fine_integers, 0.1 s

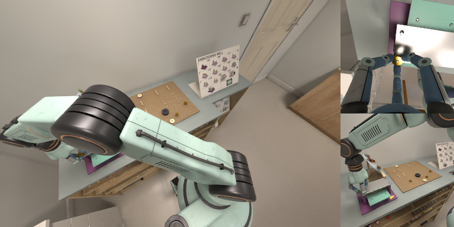R 372 497 123, 0 0 -100, -32 -95 0, 19, tips 0 -18 146, 16 9 147, -15 8 146. Base. Camera 33 176 691, 50 -27 -82, -47 -88 0
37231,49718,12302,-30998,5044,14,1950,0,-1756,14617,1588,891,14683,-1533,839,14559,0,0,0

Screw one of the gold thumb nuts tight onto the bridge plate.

37285,49783,12216,-30990,5071,10,2471,0,-2090,14622,1935,1094,14695,-1854,973,14575,4,-3,-1
